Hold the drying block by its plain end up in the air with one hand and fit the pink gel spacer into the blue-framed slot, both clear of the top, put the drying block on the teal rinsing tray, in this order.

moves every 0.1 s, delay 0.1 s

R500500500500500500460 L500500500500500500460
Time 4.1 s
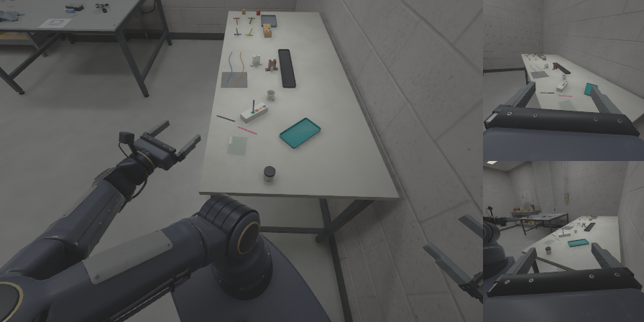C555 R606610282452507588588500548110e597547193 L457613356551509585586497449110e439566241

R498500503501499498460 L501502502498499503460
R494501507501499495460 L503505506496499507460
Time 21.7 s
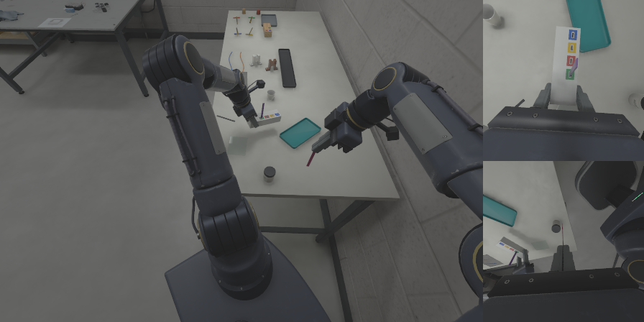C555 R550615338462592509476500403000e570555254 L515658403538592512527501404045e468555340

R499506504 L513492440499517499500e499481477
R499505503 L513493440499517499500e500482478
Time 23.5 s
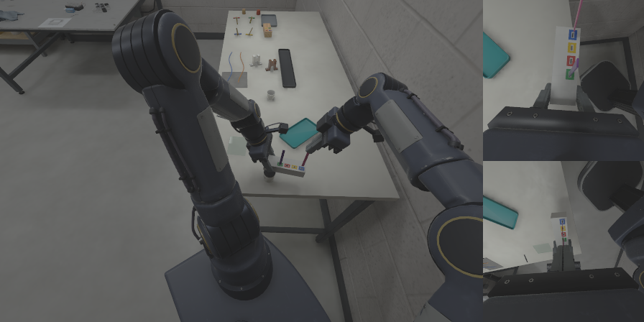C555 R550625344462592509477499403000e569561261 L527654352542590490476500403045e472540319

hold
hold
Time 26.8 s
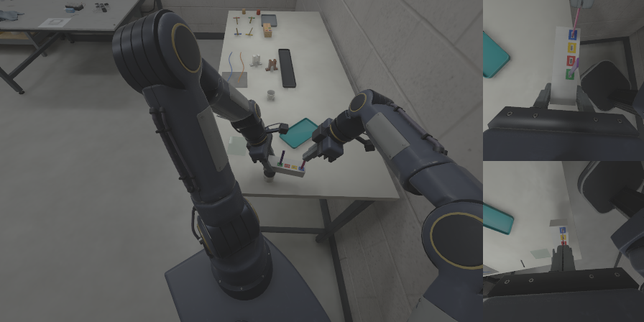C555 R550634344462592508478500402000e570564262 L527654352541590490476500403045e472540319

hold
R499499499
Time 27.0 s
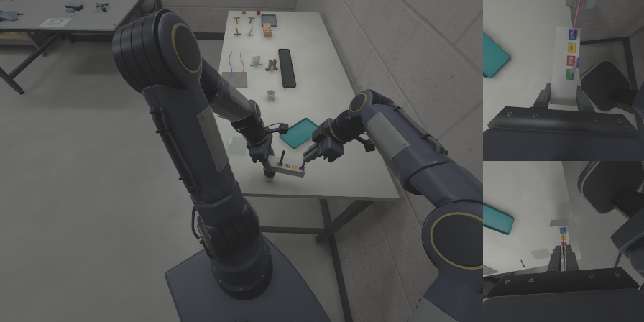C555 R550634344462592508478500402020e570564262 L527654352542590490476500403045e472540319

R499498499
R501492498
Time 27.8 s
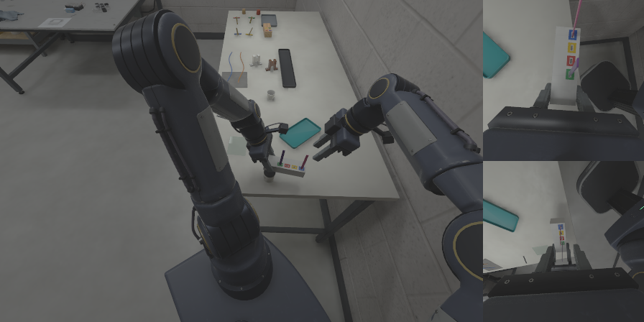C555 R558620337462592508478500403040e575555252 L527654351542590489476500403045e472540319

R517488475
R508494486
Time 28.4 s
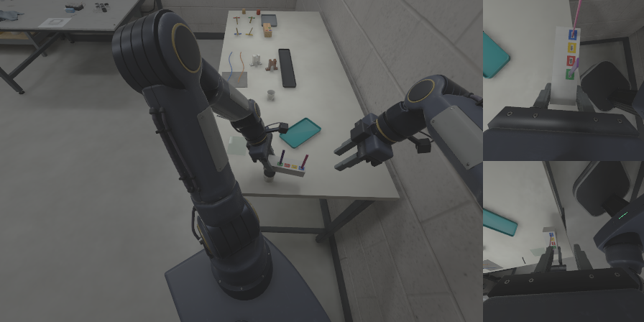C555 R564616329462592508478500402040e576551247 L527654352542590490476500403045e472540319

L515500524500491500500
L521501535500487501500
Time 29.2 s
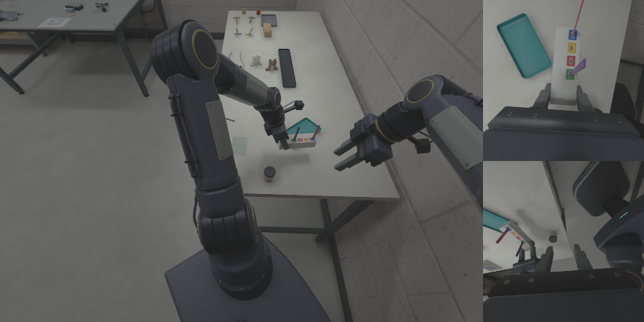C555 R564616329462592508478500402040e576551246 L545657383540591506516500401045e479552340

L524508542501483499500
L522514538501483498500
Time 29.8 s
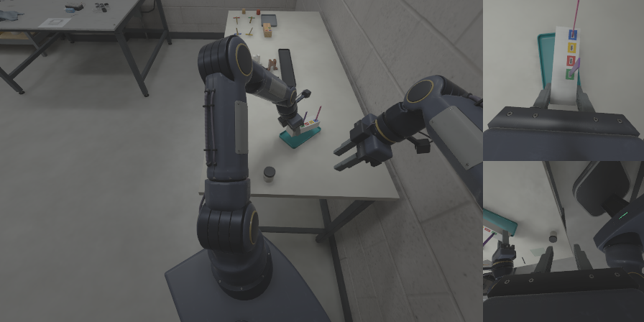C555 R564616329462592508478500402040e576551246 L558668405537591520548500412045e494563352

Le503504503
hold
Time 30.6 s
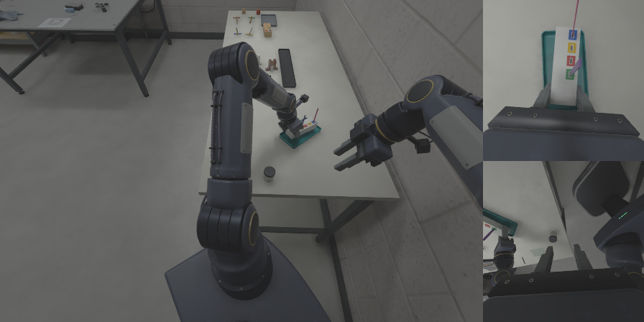C555 R564616329462592508478500402040e576551246 L558675407537590522551500414045e496567355

L500505499
L500502499
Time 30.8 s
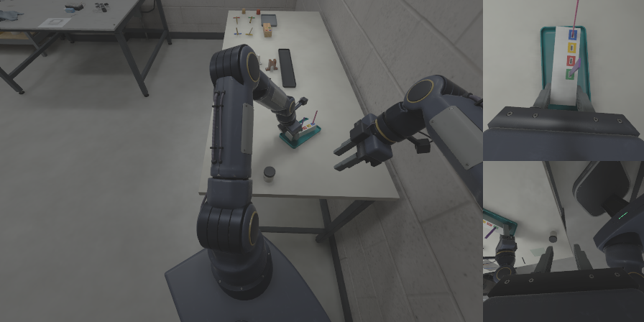C555 R564616329462592508478500402040e576551246 L558677407537590523551501414045e497568355

hold
hold
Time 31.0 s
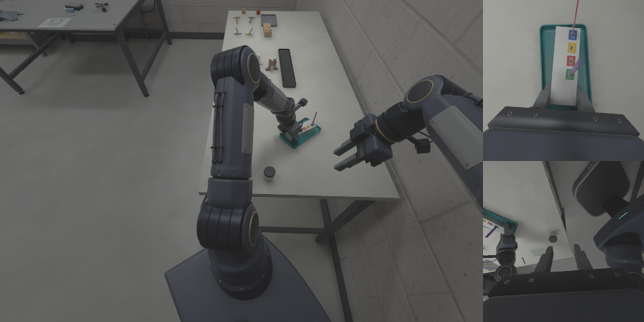C555 R564616329462592508478500402040e576551246 L558677407537590523551501414045e497568355

L500499498500500500515
hold
hold
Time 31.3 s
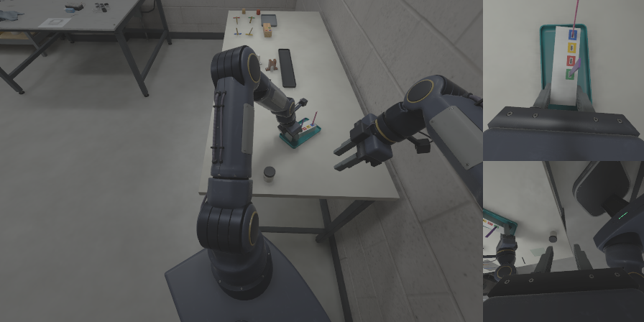C555 R564616329462592508478500402040e576551246 L558677407537590523551501414045e497568355

hold
hold
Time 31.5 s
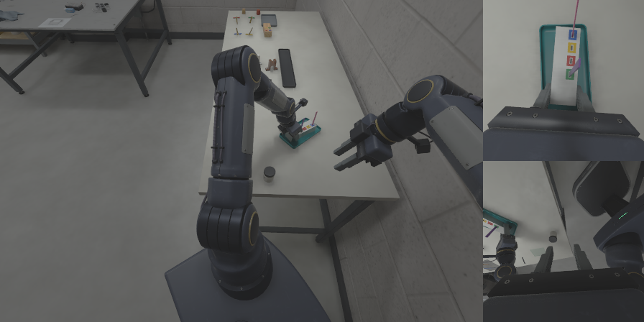C555 R564616329462592508478500402040e576551246 L558677407537590523551501414056e497568355

hold
L498495498
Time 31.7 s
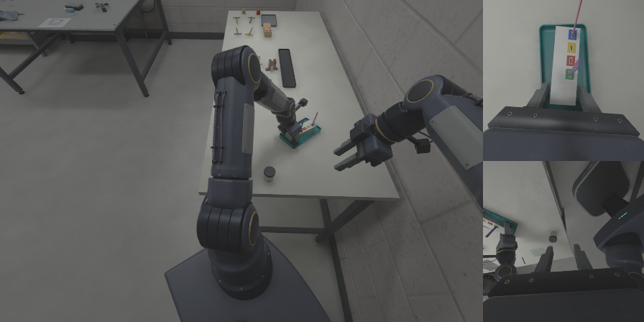C555 R564616329462592508478500402040e576551246 L558677407537590523551501414060e497568355

L495489497
L491480494
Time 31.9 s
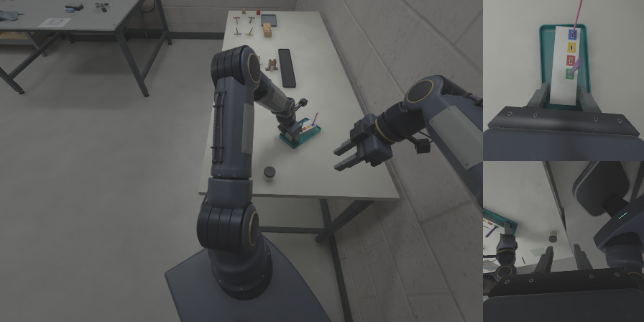C555 R564616329462592508478500402040e576551246 L558676407537590523551501414060e496567354

L487471491e484481486
L482464488e479476481
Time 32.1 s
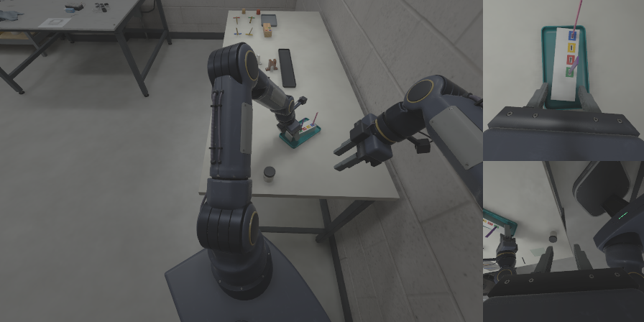C555 R564616329462592508478500402040e576551246 L556672405537590523551501414060e493562351

L476462485e476473476
L476465485e479476476
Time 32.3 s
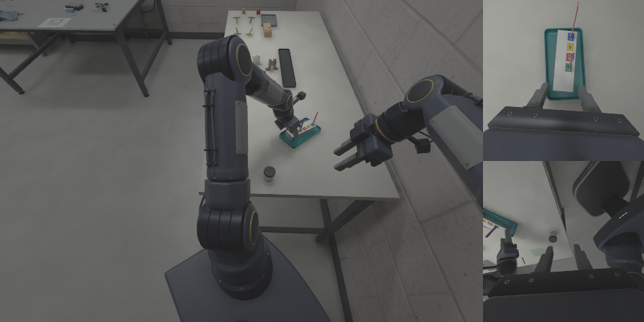C555 R564616329462592508478500402040e576551246 L551664403537590523551501414060e488556346

L480472487e483481479
L488482491e490489486
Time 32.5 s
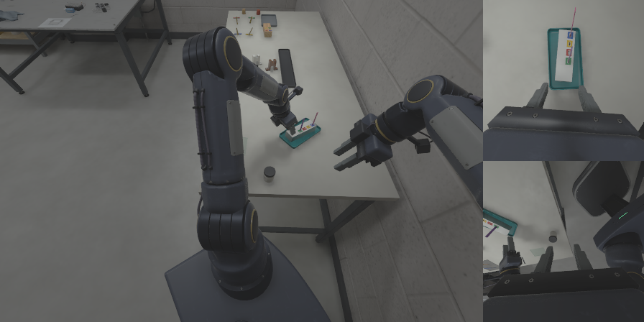C555 R564616329462592508478500402040e576551247 L546657400537590523551501414060e484552341

L495493495e496496495
L499498498
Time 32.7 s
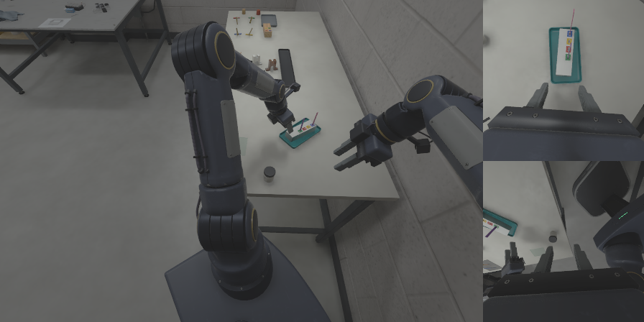C555 R564616329462592508478500402040e576551247 L544654399537590523551501414060e483551340

hold
hold
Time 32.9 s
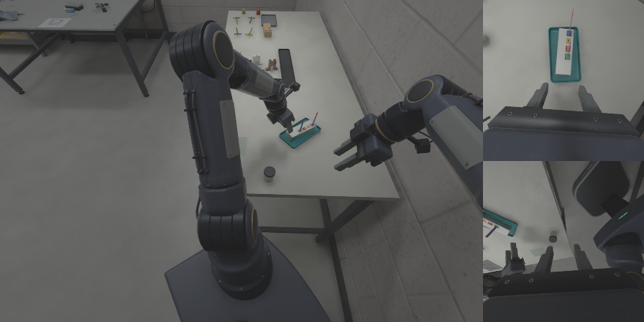C555 R564616329462592508478500402040e576551247 L544654399537590523551501414060e483551340

hold
hold
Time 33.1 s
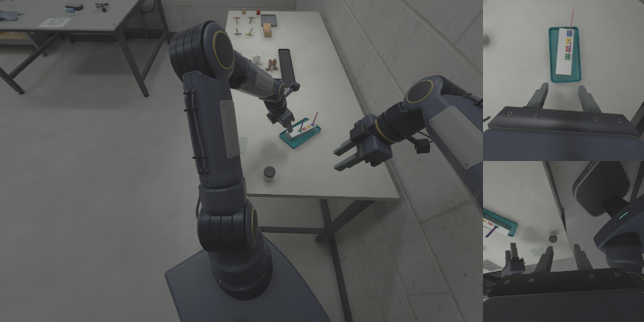C555 R564616329462592508478500402040e576551246 L544654399537590522551501414060e483551340

hold
hold
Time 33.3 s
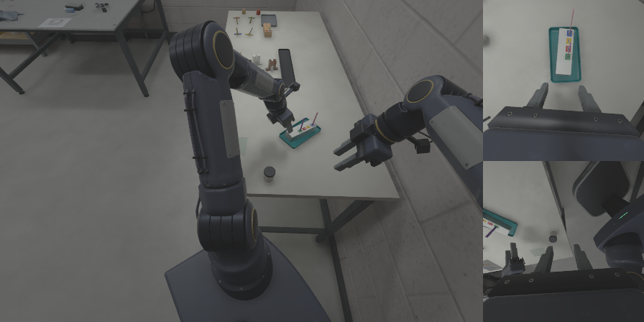C555 R564616329462592508478500402040e576551246 L544654399537590522551501414060e483551340

hold
hold
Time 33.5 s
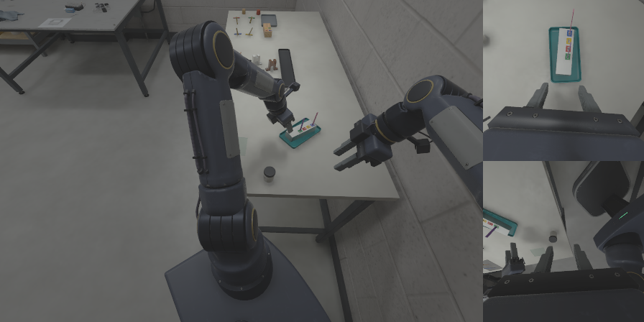C555 R564616329462592508478500402040e576551246 L544654399537590522551501414060e483551340

hold
hold
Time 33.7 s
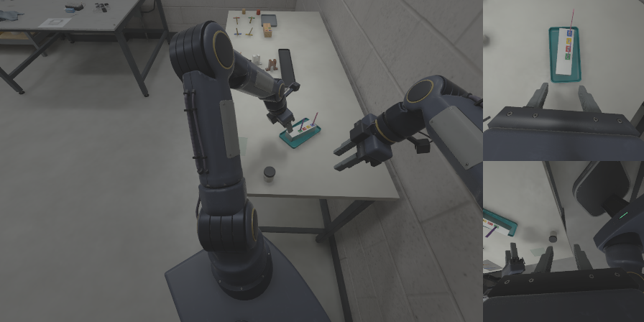C555 R564616329462592508478500402040e576551246 L544654399537590522551501414060e483551340

done
